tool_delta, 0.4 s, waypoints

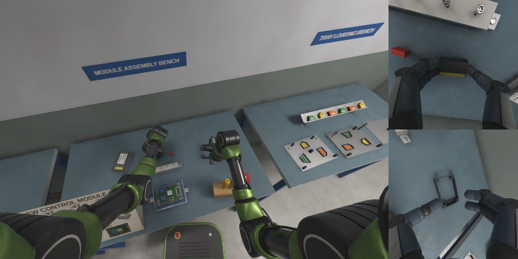R 91 778 416, -17 80 58, 14 -56 82, 38, tips 0 -28 129, 12 27 131, -12 27 131. L -254 931 447, 0 100 0, -93 0 -38, 47, tips 0 32 145, 12 -32 146, -12 -32 146. Base. Camera 968, 0 82 57, 100 0 0

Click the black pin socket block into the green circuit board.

R500500499500500500499t500500500i500500500m500500500 L566482450500500552485t500485496i500514497m500514497 B500500500
